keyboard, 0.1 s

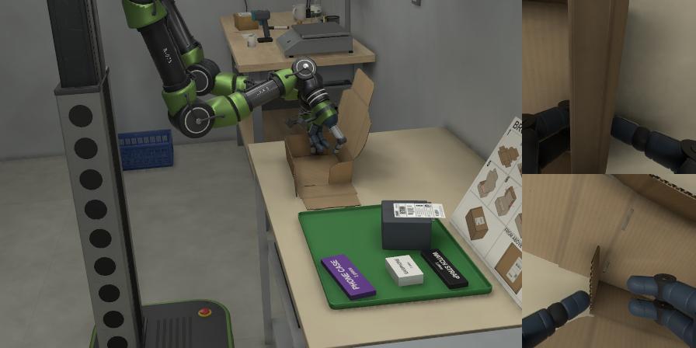R 161 666 1779, 14 99 4, -54 4 84, 33, tips 0 -26 130, 12 24 130, -12 24 130. L 134 759 2016, 8 99 -13, -10 14 99, 3, tips 0 8 127, 12 -12 129, -12 -12 128. Base. Camera 1589, -2 38 93, 100 5 0

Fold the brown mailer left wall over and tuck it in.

R> d3 f17 s2 e1 L> x3
